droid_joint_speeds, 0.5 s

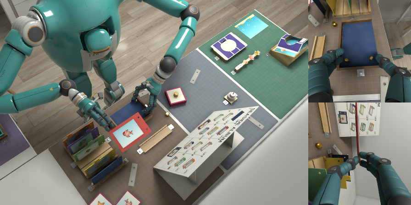R joints 34 69 -47 141 -17 -65 85, 481 -206 987, 96 16 -22, 22 1 98, 0, tips 0 -7 144, 12 6 146, -12 6 146. L joints 68 52 -67 106 -89 47 -129, 429 3 869, 1 -66 -75, -99 10 -10, 78, tips 0 48 146, 12 -45 147, -12 -49 147. Torso joints 472. Base. Camera 916 -420 2016, -34 36 -87, 65 76 6

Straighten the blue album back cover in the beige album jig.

[0.00, 0.00, 0.00, 0.00, 0.00, 0.00, 0.00, 1.00, 0.000, 0.000, 0.000, 0.000, 0.000, 0.000, 0.000, 0.000, 0.000, 0.07, 0.22, 0.14, 0.19, 0.18, 0.12, 0.03, 0.34, 0.000, 0.000, 0.000, 0.000, 0.000, 0.000, 0.000, 0.000, 0.000, 0.000, 0.000, 0.000, 0.000]
